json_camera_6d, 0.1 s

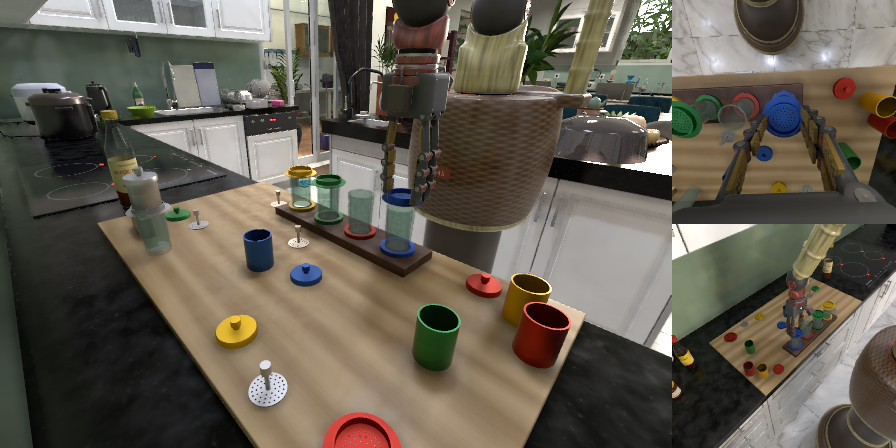R 118 -65 565, -1 90 43, 70 31 -65, 54. Camera 341, 1 -90 -43
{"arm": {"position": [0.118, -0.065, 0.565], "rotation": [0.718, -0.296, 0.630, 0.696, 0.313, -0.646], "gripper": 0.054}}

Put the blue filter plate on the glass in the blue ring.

{"arm": {"position": [0.118, -0.064, 0.565], "rotation": [0.718, -0.296, 0.630, 0.696, 0.313, -0.646], "gripper": 0.045}}
